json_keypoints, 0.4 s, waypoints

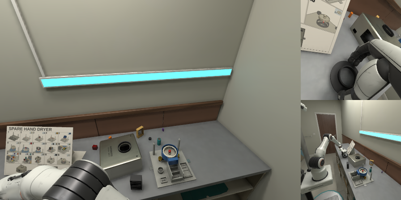R 498 469 27, 0 -3 -100, 68 -73 2, 92, tips 21 10 177, 34 123 178, 9 123 178, -14 57 93, -30 56 85. Base. Camera 30 137 776, 86 -21 -47, -24 -97 0
{"arm": {"points": [497.7, 473.0, 146.9, 459.6, 510.3, 25.7, 535.7, 428.0, 28.3], "thumb": [20.8, 9.6, 176.7], "index": [33.8, 123.1, 178.2], "middle": [9.0, 123.0, 177.9], "ring": [-13.8, 57.2, 93.4], "little": [-29.9, 55.6, 84.9]}, "base": [0.0, 0.0, 0.000]}

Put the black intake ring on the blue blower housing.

{"arm": {"points": [496.2, 473.5, 144.9, 465.7, 503.4, 23.5, 528.8, 435.2, 26.5], "thumb": [20.9, 16.6, 176.4], "index": [33.8, 115.5, 178.2], "middle": [9.1, 121.4, 178.0], "ring": [-14.0, 57.6, 92.4], "little": [-29.6, 55.6, 85.1]}, "base": [0.0, -0.5, 0.000]}
